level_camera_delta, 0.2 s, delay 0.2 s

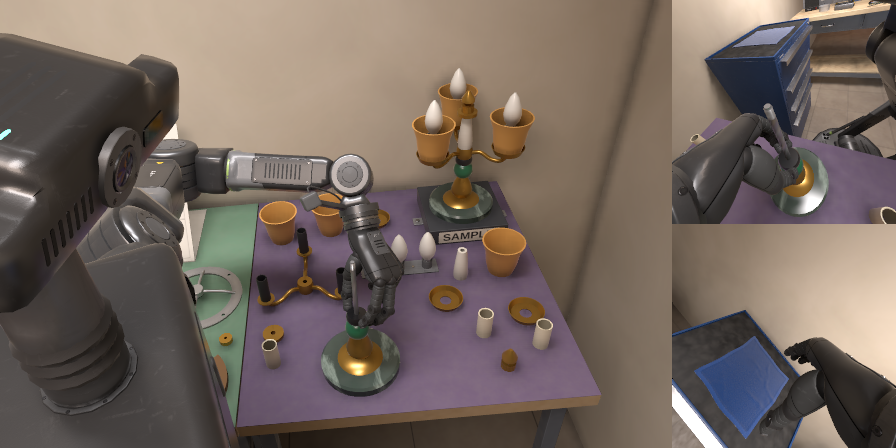R 307 300 -105, 0 100 0, 93 0 37, 96, tips 15 -12 123, 21 106 124, 4 106 125, -13 107 122, -28 104 102. L -17 680 616, -32 91 -26, -66 -2 75, 29, tips 16 -24 124, 24 -67 126, 6 -67 126, -10 -42 59, -22 -41 53. Base. Camera 811, -5 62 78, 100 8 0

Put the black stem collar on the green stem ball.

R500500500500500500500 L500501500500500500503t500501500i500498500m500498500r500500500l500500500 B500500500
